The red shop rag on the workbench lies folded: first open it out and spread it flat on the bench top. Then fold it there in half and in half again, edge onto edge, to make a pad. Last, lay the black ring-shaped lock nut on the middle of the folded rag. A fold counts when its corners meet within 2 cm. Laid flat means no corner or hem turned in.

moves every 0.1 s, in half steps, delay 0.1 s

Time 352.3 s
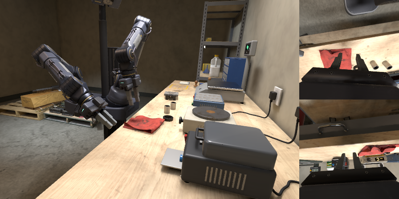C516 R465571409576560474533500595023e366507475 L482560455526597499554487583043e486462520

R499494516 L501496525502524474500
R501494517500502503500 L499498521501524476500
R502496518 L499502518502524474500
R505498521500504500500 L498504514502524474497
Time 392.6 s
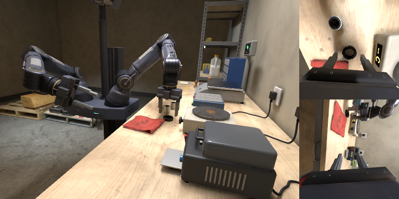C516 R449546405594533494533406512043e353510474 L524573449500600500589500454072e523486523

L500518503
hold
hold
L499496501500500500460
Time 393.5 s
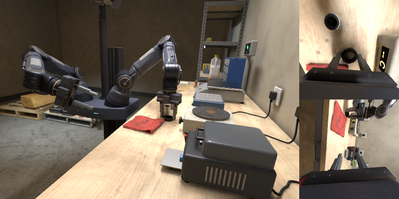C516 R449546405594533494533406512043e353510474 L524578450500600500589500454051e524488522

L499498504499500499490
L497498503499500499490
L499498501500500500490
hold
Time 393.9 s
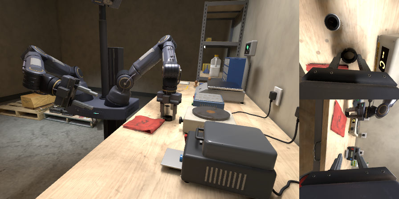C516 R449546405594533494533406512043e353510474 L524578450500600500589500454051e524487522

hold
hold
hold
L500480503
L497460503
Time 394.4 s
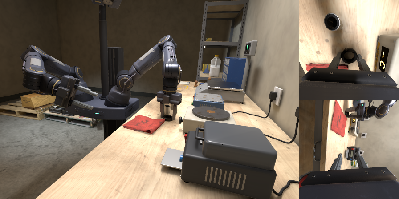C516 R449546405594533494533406512043e353510474 L524577450500600500589500454051e524487522

R497496503 L489440498
L475434488
L451454471
L428478455
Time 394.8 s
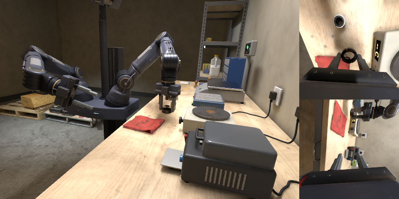C516 R449545405594533494533406512043e353510474 L518565446500600500589500454051e519482521

L416494449
L413498449
L422500455
L435506461
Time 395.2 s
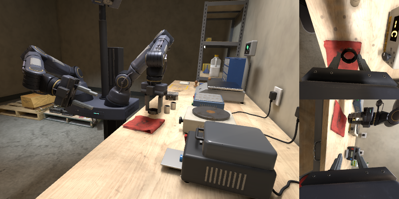C516 R449546405594533494533406512043e353510474 L501565435500600500589500454051e518482508

L460518479
L483526492
L496518502
L497506503
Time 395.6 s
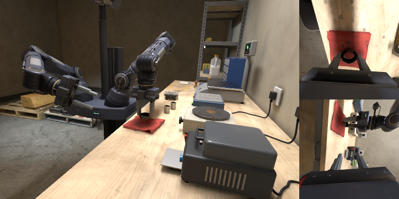C516 R449546405594533494533407512043e353510474 L496570432500600500589500454051e519485502

hold
hold
L500510500
L500524500
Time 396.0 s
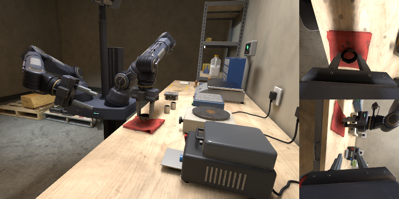C516 R449545405594533494533406512043e353510474 L495571432500600500589500454051e520486502

L499530499
L499526499
L497514500
hold
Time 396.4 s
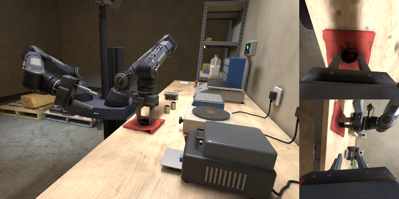C516 R449546405594533494533406512043e353510474 L495577431500600500589500454051e522489499

hold
L499498504500500500515
hold
hold
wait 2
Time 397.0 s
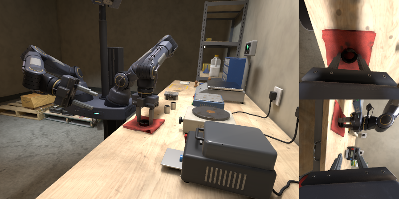C516 R449546405594533494533406512043e353510474 L495577431500600500589500454062e522489499

hold
L500494503
L500482503
L499464501
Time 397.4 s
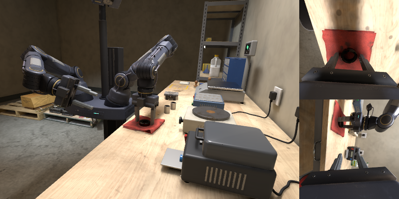C516 R449546405594533494533406512043e353510474 L495576431500600500589500454066e522489499

L497448506
L495436512
L490430526
L482428543
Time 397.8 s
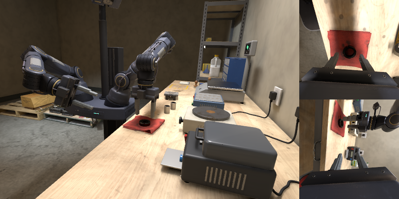C516 R449546405594533494533406512043e353510474 L495564432500600500589500454066e516481506

L479434555e457452561
L475438559e471470563
L477442557e504500558
L478442556
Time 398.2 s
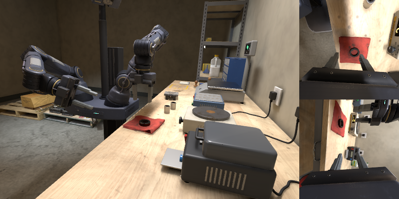C516 R448545405594533494533406512043e353510474 L491552442500600500589500454066e510475516

L483452547
L487466534
L492480520
hold
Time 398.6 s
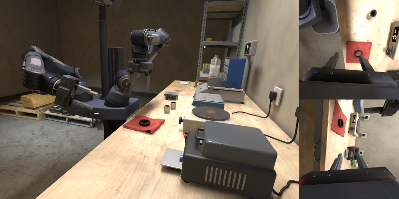C516 R449546405594533494533406512043e353510474 L487542451500600500589500454066e515479525

hold
hold
hold
hold
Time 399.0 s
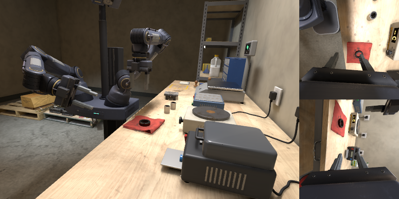C516 R449546405594533494533406512043e353510474 L487542452500600500589500454066e515479525

hold
hold
hold
hold
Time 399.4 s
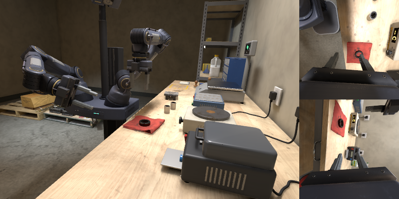C516 R449546405594533494533406512043e353510474 L487542452500600500589500454066e515479525

done
